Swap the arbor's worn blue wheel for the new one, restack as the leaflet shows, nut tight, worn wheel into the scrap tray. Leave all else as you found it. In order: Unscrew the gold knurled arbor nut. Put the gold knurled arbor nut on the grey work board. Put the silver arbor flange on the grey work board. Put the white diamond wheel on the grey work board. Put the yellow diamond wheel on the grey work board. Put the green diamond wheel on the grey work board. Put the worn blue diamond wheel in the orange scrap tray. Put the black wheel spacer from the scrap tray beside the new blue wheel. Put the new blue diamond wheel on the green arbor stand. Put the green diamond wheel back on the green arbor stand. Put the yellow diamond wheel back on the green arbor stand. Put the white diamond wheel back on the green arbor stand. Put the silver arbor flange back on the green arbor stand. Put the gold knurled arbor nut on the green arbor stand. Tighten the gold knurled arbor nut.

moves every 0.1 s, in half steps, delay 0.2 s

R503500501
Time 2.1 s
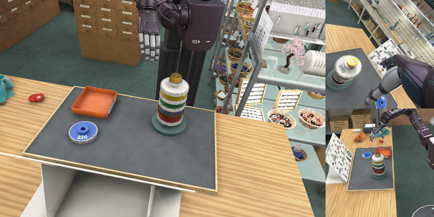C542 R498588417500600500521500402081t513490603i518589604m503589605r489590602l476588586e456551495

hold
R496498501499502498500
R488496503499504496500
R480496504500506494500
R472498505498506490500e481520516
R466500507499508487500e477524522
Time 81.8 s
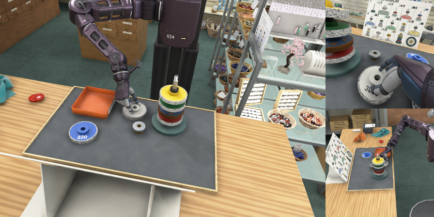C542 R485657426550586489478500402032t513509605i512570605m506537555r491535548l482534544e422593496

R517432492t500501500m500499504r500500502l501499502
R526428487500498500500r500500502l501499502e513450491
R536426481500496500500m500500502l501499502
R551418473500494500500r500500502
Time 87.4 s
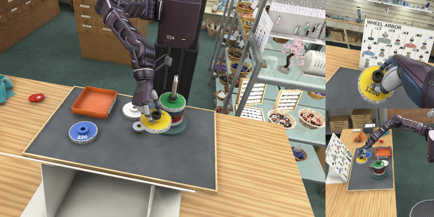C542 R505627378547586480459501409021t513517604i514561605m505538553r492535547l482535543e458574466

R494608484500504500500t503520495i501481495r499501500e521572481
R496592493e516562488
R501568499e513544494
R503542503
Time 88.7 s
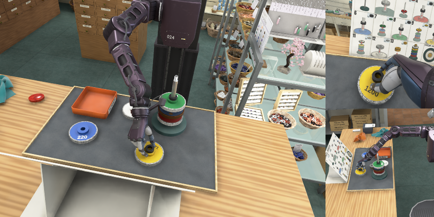C542 R502657373546586476453500412022t514515605i512561605m505538553r491536547l482535543e465595460

R503500503
hold
Ri499504500
R501498501t500497500i500506500m500499502r500500501l500500501
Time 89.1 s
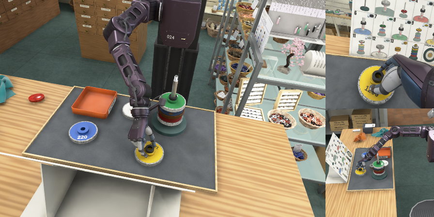C542 R502657373546586476453500412028t514511605i512565605m505538553r491536547l482535543e465595460

R501486501t499497500i500507501m500500505r500498503l501498502
R503468500t499498500i501506501m500500505r500499503l501498504
R504448502i501501500m500500505r500499505l500499503
R504436504t499500500i500498500m500500504l500500502
R502434509i500497500m500499504r500500503l500500501e493452507
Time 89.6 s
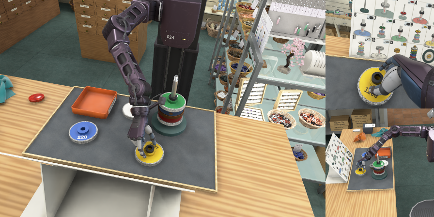C542 R502655373546586476453500412034t514509605i512573606m505537557r491535550l482533545e465593461

R504434513l500500501e490452509
R504438523r500500502l500500501
R505442536500498500500m500500501l500500501
R506450557500488500500l500500501
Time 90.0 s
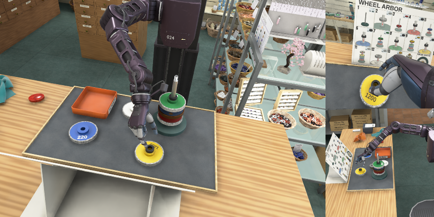C542 R503640374546586476453500412032t513509605i512570606m505536562r491535554l482533548e461581463

R507454577500480500500r500499501l501500501
R509464591500478500500l501500501e442458547
R512474600501478501500e445462550
R516480601503476500500l500500501e448470550
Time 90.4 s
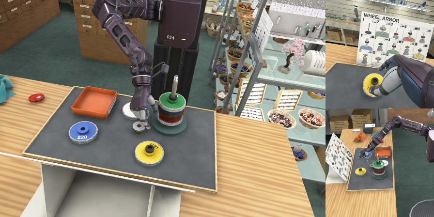C542 R503631385547586479459500409032t513509605i512570606m505536562r491534555l482533549e453575468

R519482596501476499500
R533484578501478499500
R547488558501480501500
R551492532501484501500
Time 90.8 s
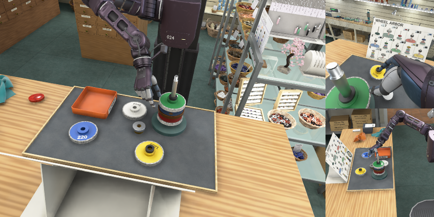C542 R506626405550585486474500403032t513509605i512570606m505536562r491534556l482533550e443569478

R545498511500488500500
R527500503
hold
hold
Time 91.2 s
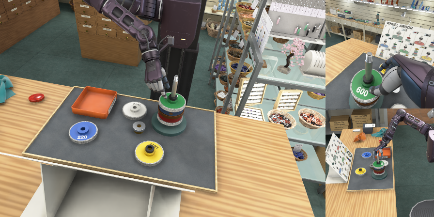C542 R515624413551586492485500401032t513509605i512570606m505536562r491533556l482533550e443567478

hold
hold
hold
R503500500
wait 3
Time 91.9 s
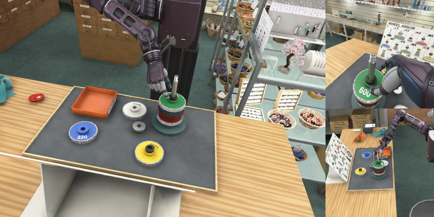C542 R516624413551586493486500401032t513509605i512570606m505536562r491533556l482533550e444568478

R511508501
R520516498
R524524497t500506500i500495500m500500499r500500499e516508482
R520526498t500502500i500498500m499500500e515510484
R513524499t500508499i501493499m500500499e508516488
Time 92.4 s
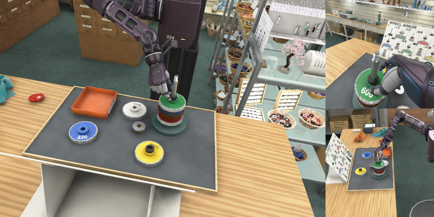C542 R518626412551586493486500401032t513509605i512570606m505536562r491533556l482533550e445569476

R507518502500500500500t500499500i500501500m500500501
R503510503
Rr500500501
Rt499497500i500503500
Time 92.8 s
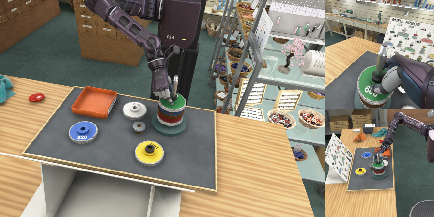C542 R520631412551586493486500401025t513513604i513565605m505536562r491533555l482533550e447571473

Rt499504500i500495500
Ri500495500
Rt499505500
Rt499505500i500494500
Rt499503499i500496499
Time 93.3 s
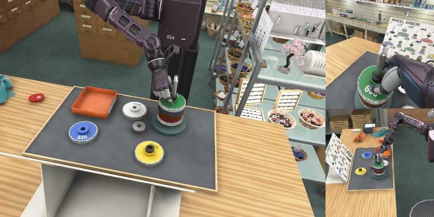C542 R520631412551586493486500401024t514514605i513564606m505536563r491533556l482533550e447572473

Rt500510498i501489498m500500498r500501498l501500499
Rt501517496i502482495m500500497r500500497l501500498
Rt501520496i502481495
Ri502480495m500500497r500500498l500500498
R501498501t500520495i502481495m500500497r500500498l500500498
R501490501r500500498
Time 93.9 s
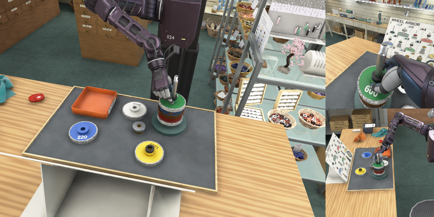C542 R520631412551586493486500401020t514516604i513561605m505536560r491533553l482533548e447572473

R503470500t500517496i502483496m500500497r500500498l500500498
R503448500t501514497i501485497r500500498
R501428501t502517496i502484496m500500497r500500498l500501498
R501412501t502519495i502482495r500501498e507442526
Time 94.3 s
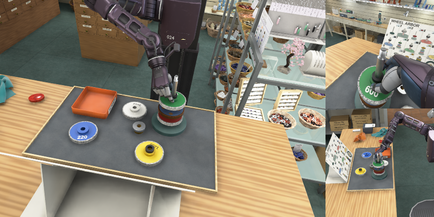C542 R520628412551586493486500401020t513516604i513561605m505537556r492533551l482533546e447570474

R501404501t502520495i503481495m500500498r500501498l500501498
R501404501m500501498
R500408500r500501499
R494416497
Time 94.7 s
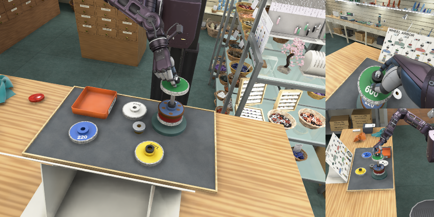C542 R520610412551586493486500401020t513516604i513561605m505537554r492534549l482534544e448560479

R477436486
R457458474500498500500
R438494461500496500500r500501499e479524500
R427524452500496500500
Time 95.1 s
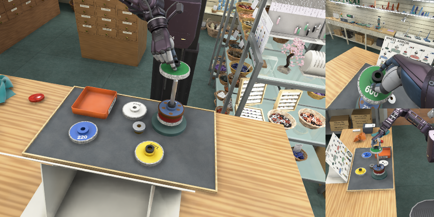C542 R516594410551586493487500401021t513516604i513561605m505538553r492535548l482535543e448555483

R426550451500496500500
R427562452500496500500
R430566455499496501500
R433568458499496501500
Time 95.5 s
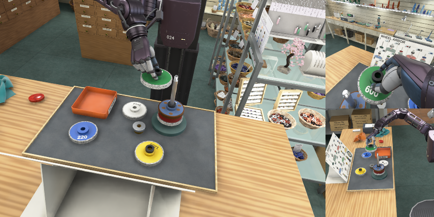C542 R501601400552586495490501401021t513516604i513561605m505538553r492536547l482535543e443563482

R433568458
R433570458500498500500
R437576460499496501500e502562482
R445582466499496501500e508562479
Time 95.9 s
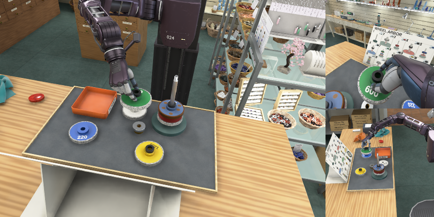C542 R484617389552586497493501400021t513516604i513561605m505538553r492536547l482535543e439580477

R457590474e511564479
R470598481e511570485
R483602491e512566486
R493600495t503520495e515560489
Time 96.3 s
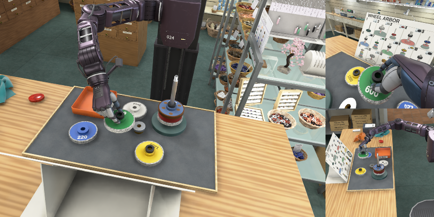C542 R475634383552586498495501400021t513516604i513561605m505538553r492536547l482535543e441590474

R500582500e513548494
R503558503e510536493
R503534503
R501520501
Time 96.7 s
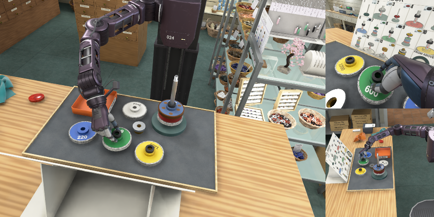C542 R473655382552586498495500400021t513516604i513561605m505538553r492536547l482535543e444604472

hold
hold
hold
R503500503t502515497i501486497
Rt500505499i500495499
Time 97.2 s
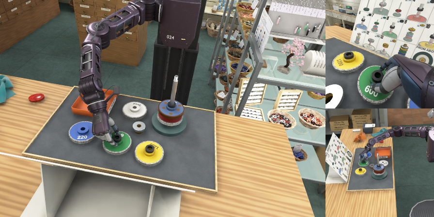C542 R473657382551586497494500400021t514516604i513561605m505538553r492536547l482535543e445606472

Rt500499500i500501500
Rt500497500i500503500
Rt500495500i500505500
hold
Ri500503500
Rt500498500i500502500
R503496500t500496500i500505500m500500502r500500501l500500501
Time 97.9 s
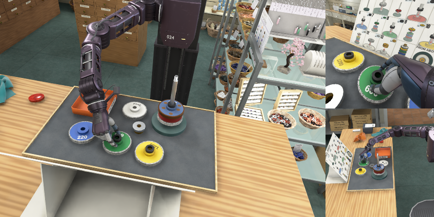C542 R473658382551586497494500400027t514512604i513565605m505538553r492536547l482535543e444606472

R504482502i500506500m500500505r500500503
R508466506t499498500r500499503l501499504
R519458518t499500500i499500500m500500505r500498505l500499503
R532458533m500500504r500499503l501498503
